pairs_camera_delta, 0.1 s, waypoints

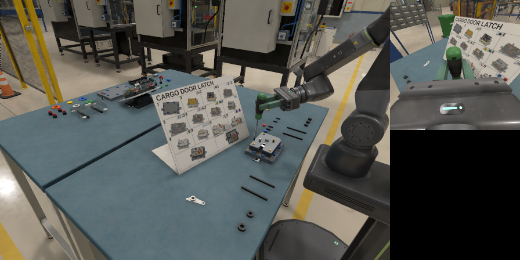R 244 -94 804, -97 25 2, -11 -52 85, 32. Base. Camera 553, 2 -86 -52

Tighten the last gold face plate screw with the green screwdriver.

position x=+0 y=+9 z=+5 rotation rx=+0.0 ry=+0.8 rz=+0.3 grip=-32 | base forward=+0 left=+0 turn_left=+0.0
